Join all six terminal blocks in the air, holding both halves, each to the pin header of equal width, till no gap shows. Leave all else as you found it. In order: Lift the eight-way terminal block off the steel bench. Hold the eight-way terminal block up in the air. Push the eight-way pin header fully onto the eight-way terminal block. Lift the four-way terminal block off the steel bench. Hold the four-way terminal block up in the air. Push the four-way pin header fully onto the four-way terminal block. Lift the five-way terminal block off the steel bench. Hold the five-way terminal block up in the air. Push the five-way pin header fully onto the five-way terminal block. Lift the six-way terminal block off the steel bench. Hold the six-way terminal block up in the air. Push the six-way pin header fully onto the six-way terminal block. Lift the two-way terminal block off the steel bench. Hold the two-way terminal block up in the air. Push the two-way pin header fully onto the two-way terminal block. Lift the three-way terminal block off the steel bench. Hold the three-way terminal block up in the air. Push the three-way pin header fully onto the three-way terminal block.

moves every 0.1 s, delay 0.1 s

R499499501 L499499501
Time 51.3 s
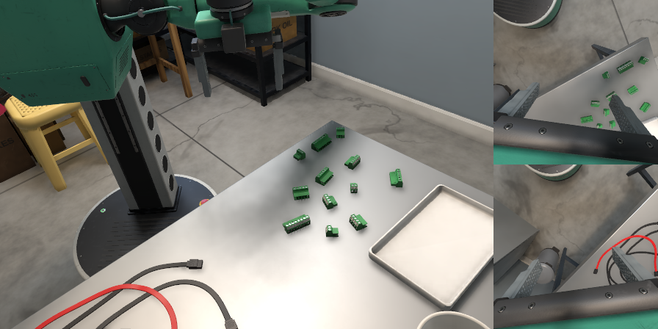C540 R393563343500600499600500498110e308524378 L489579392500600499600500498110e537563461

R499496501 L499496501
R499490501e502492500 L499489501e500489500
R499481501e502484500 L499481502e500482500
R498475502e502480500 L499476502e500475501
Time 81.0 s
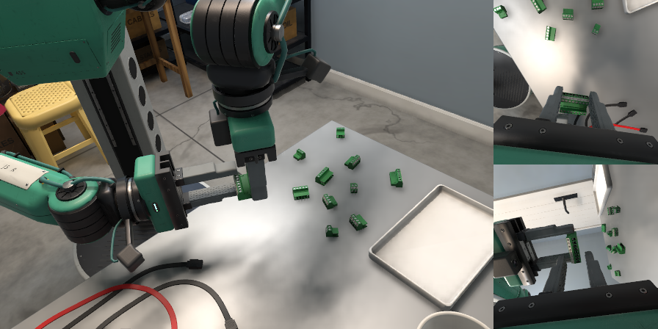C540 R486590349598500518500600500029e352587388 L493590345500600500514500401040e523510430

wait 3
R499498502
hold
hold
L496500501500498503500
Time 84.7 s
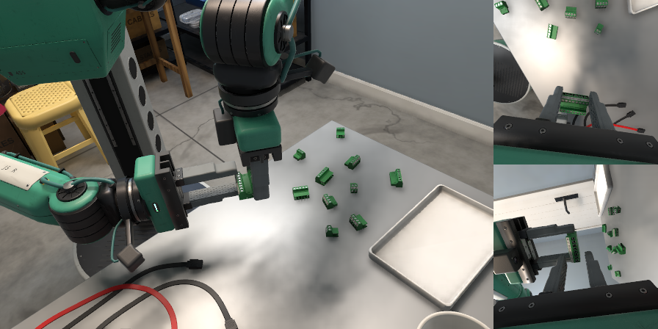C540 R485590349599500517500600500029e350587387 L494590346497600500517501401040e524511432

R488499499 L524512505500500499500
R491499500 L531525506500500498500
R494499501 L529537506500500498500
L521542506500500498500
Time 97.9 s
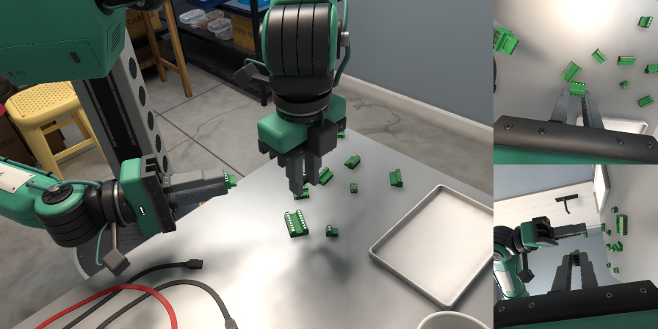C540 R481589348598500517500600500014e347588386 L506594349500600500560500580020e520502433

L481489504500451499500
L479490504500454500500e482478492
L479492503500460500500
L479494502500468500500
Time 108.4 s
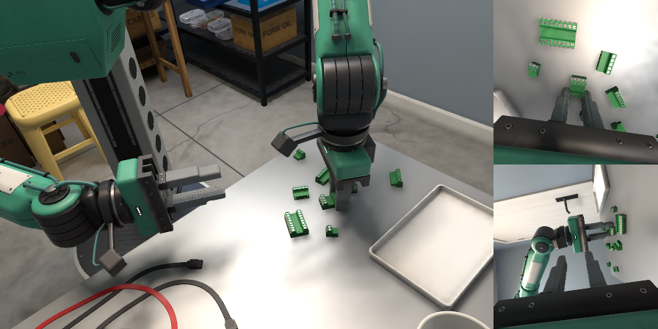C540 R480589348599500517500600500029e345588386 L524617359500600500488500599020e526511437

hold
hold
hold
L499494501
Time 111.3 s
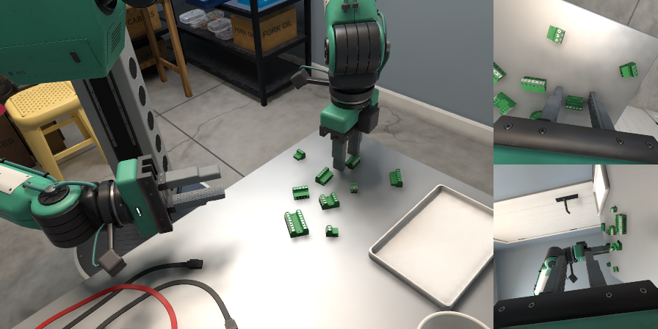C540 R480589348599500517500600500029e345588386 L532617384500600500567500574040e532513464

hold
L499498501500500500500
hold
hold
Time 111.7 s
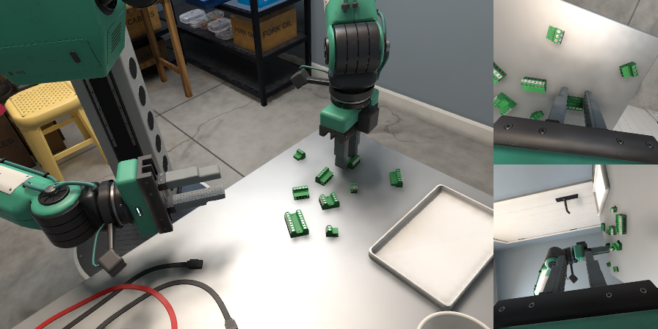C540 R480590348599500517500600500029e345588386 L532617384500600500568500574024e532513464

L499492501
L498483500500502500500
L491474494500514500500
L483469487500528500500e500501497
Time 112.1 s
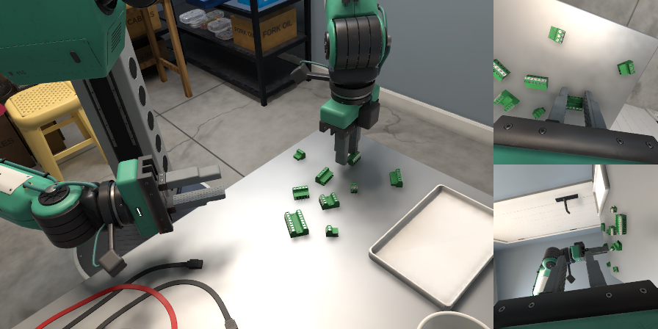C540 R480589348599500517500600500029e345588386 L532612383500600500571500571024e531511465

L477472481500538500500e503510492
L474479478500544500500e506520488
L474484478500546500500e506523484
L474486478500546500500e503517479
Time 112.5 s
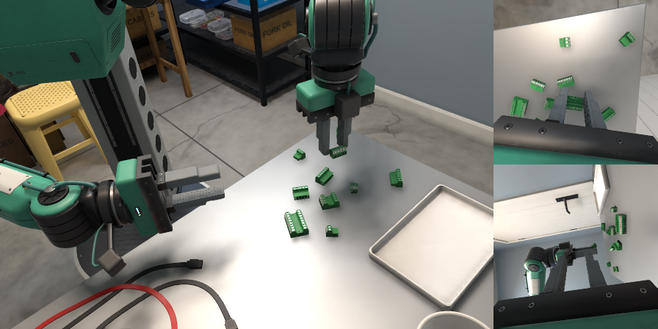C540 R480590348599500517500600500029e345588386 L521600373500600500600500509024e533516461

L473487478500546501500e499507476
L472488478500546501500e494495473
L471487477499547501500e489486470
L471487477499547501500
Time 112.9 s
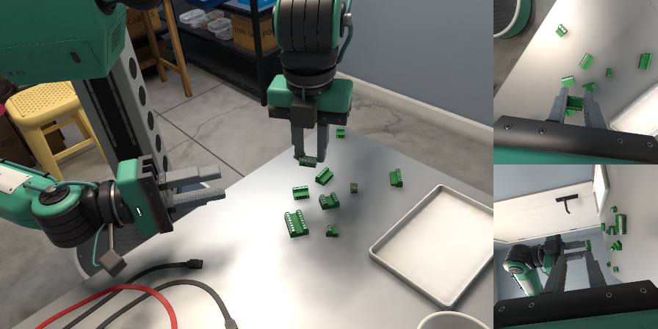C540 R480590348599500517500600500029e345588386 L511596363500600501586500449024e530515449

L471488478499545500500
L471490479499543500500
L471491482500536501500
L473492486500528501500
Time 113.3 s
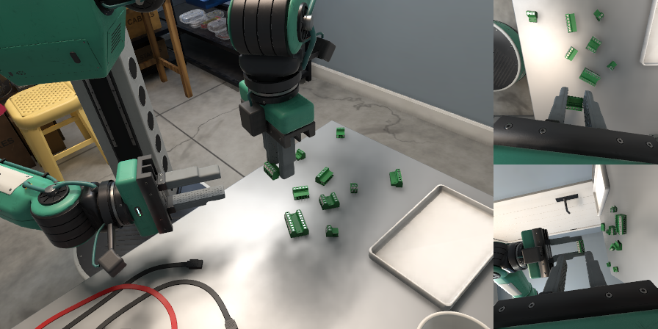C540 R480589348599500517500600500029e345588386 L498591353501600500534500406024e525509436

L478495492499517500500
L484498497499506500500
L491498500
hold
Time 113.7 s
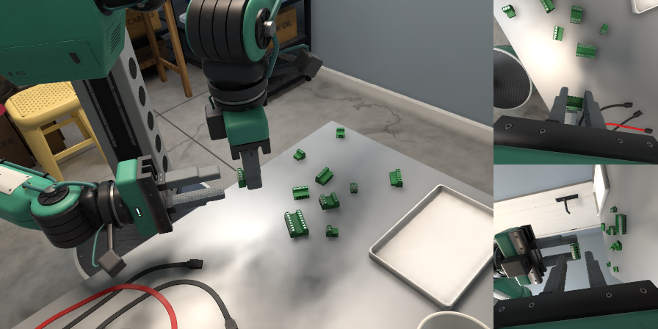C540 R480589348599500517500600500029e345588386 L490590349500600500514500401024e522506432

L499499502500500500500
hold
hold
R502498501
R505498502
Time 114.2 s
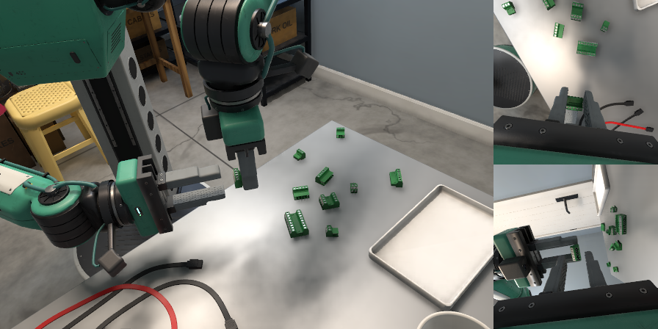C540 R480590348599500517500600500029e346588386 L490590349500600500514500401024e522506432

R508498502
R510498502
R508498502
R504498502499500500500
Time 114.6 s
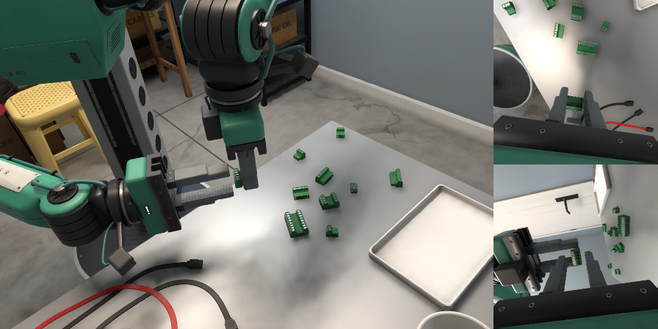C540 R484589348598500517500600501029e351587387 L490590349500600500514500401024e522506432

R501499502
R499499501
hold
hold
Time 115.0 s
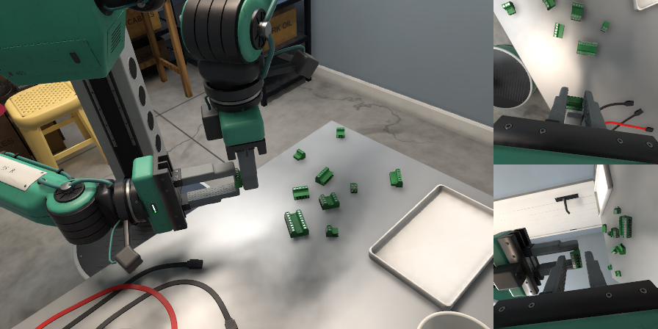C540 R485589348598500517500600500029e351587387 L490590349500600500514500401024e522506432

R499499501500500500471
hold
R499498502
hold
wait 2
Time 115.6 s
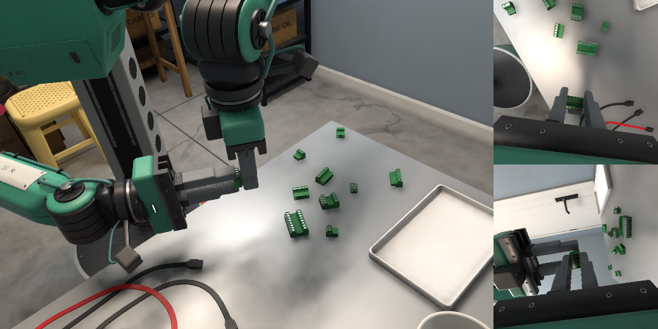C540 R485589348598500517500600500014e351586387 L490590349500600500514500401024e522506432

hold
hold
L499499501500500500513
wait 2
L499498501
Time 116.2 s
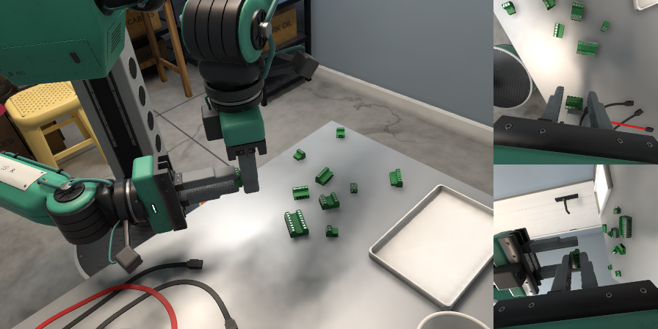C540 R485589348598500517500600500014e351586387 L490590349500600500514500401037e522506432

R497499501 L502498502
R493499501 L508499503500498500500
R490499500 L515502507500490500500
R490499500 L518507512500477500500
R492498501 L518511516500466500500
